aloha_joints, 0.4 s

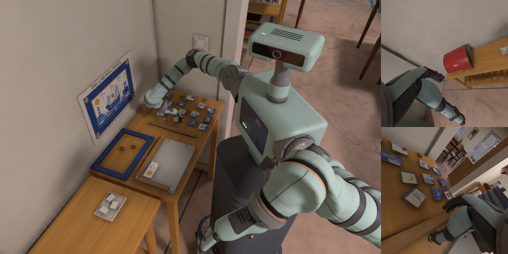R joints 26 81 -55 91 133 -111 -121, 256 -476 66, 0 0 -100, -98 19 0, 60, tips 13 3 104, 18 76 105, 4 76 105. L joints -19 114 61 95 140 -106 55, 377 414 575, 0 0 -100, -100 0 0, 81, tips 13 10 103, 18 -89 104, 3 -90 105. Torso joints 332. Base. Camera 511 601 1092, -23 -68 -70, -95 31 0
[-0.334, 1.990, 1.060, 1.656, 2.445, -1.854, 0.967, 1.00, 0.013, 0.010, 0.103, 0.018, -0.089, 0.104, 0.003, -0.090, 0.105, 0.462, 1.411, -0.968, 1.594, 2.328, -1.939, -2.105, 0.75, 0.013, 0.003, 0.104, 0.018, 0.076, 0.105, 0.004, 0.076, 0.105, 0.332, 0.000, 0.000, 0.000]

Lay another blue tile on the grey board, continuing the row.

[-0.336, 1.992, 1.059, 1.654, 2.444, -1.850, 0.964, 1.00, 0.013, 0.010, 0.103, 0.018, -0.089, 0.104, 0.003, -0.090, 0.105, 0.299, 1.506, -0.919, 1.576, 2.199, -1.857, -2.395, 0.74, 0.013, 0.003, 0.104, 0.018, 0.076, 0.105, 0.004, 0.076, 0.105, 0.332, 0.000, 0.000, 0.000]
